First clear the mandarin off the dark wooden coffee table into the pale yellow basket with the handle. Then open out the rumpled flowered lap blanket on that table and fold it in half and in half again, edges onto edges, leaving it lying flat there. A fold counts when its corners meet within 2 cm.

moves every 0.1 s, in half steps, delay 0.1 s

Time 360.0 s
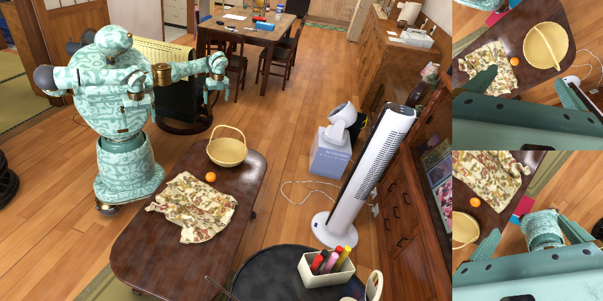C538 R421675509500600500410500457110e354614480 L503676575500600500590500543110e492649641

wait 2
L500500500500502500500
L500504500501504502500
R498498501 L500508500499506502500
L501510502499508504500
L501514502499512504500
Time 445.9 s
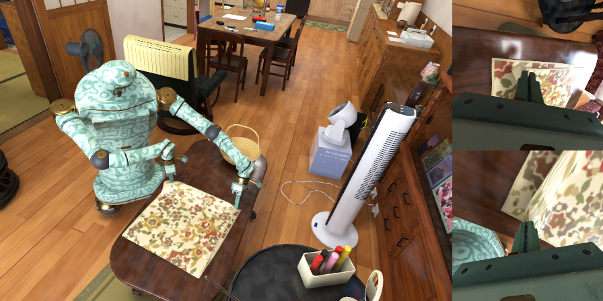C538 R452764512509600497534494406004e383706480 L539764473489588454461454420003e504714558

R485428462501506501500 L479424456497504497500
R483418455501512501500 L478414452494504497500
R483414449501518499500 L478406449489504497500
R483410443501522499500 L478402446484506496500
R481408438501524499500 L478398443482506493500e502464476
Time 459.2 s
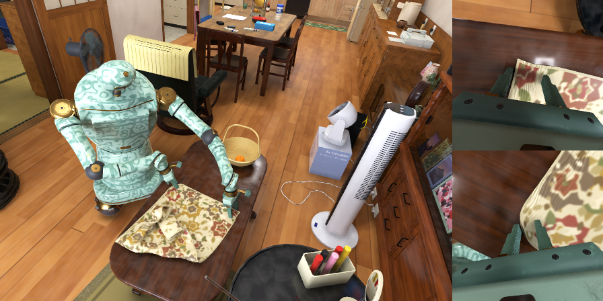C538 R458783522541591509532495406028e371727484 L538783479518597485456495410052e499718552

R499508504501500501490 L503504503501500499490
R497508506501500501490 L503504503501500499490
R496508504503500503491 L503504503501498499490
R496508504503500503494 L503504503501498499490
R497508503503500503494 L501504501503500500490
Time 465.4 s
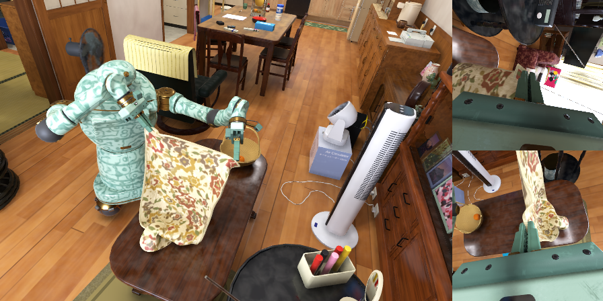C538 R443657476563577485469507405004e353655459 L527661445501552414490415449003e505680542

R504396516506500469500 L506394517472494511500
R503434514504498479500 L504434516482496507500
hold
L501498499
L500498500
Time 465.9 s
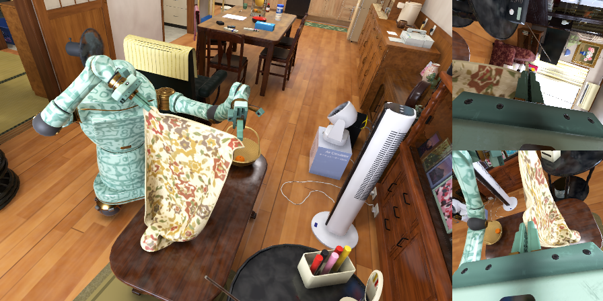C538 R444637477577563488471517406004e352650461 L528641447502534406498406466003e505675542

hold
R499498504
hold
hold
hold
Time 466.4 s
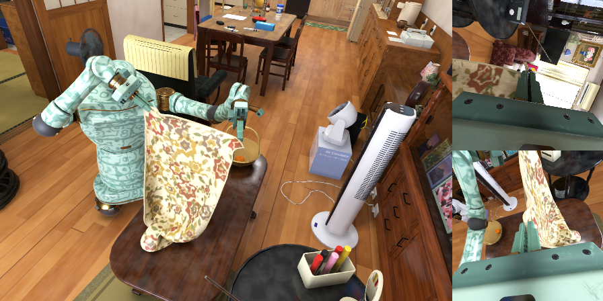C538 R444637477577563488471517406004e352650461 L528641447502534406498406466003e505675542

R503450514503498486500 L504450513486498506500
R508404526509496472500 L510402524474496511500
R510386535510496465500e518482516 L511384534470494513500
R512394538510494465500 L514394537472494511500
R519412548512492466500 L522414548476496510500
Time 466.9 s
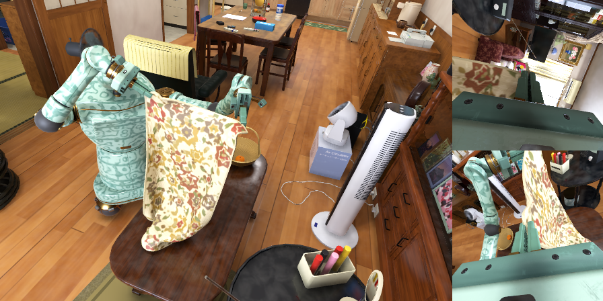C538 R445621482586550493477526406004e354646463 L530625451502520402505402480003e505671543

R526424564514488466500 L526424564480496508500
R531434577514486466500 L532434575484496507500
R533442579516484468500 L535442581487498504500
R533448582514484469500 L535448581489498503500
R533452582516484470500 L533452579490498504500
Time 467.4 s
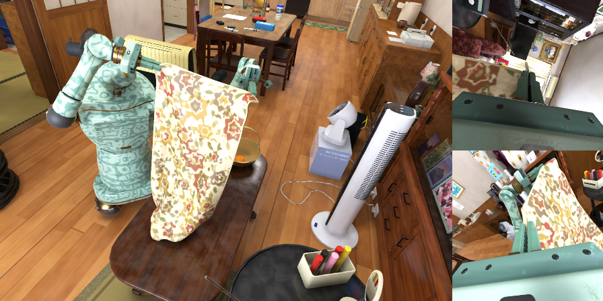C538 R453601499597523507497543410004e363645468 L537606468504503400512401497003e507665550

R532458581516484476500 L532458578491498503500
R531466577516484479500 L533464577494498503500
R531470577514484480500e535504527 L532468575496498501500
R529472575514484483500e517488523 L531470574496498501500
R526472569513484485500e513480524 L528470568496498501500
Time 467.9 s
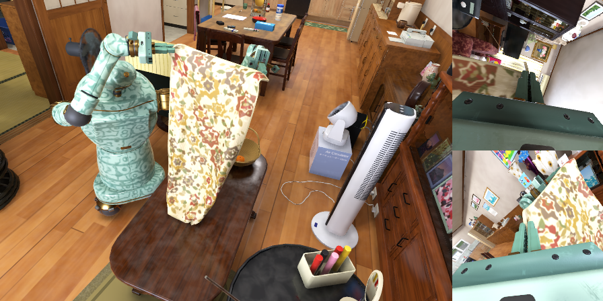C538 R462591520597500523519554418004e374646476 L546596489506497400514401504003e509659559

R524470561511486486500e513484524 L524468561496498501500
R515472541510490490500e506482520 L517472540496498501500
R507470527509492492500e504486516 L508470526
R500470514506494492500e507492513 L501470513497498500500
R500472506504496493500e504492510 L500470506494496500500
